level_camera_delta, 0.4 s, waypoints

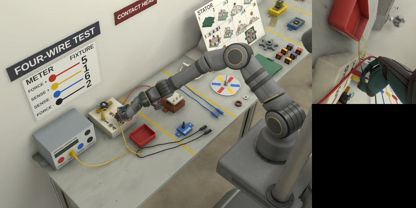R -163 1057 956, -85 45 29, -36 -6 -93, 0, tips 14 32 90, 16 46 92, 6 37 53. Base. Camera 1130, 0 72 69, 100 1 0

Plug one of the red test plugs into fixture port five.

R500501500500500500510t500492501i498509499m499500508 B500500500
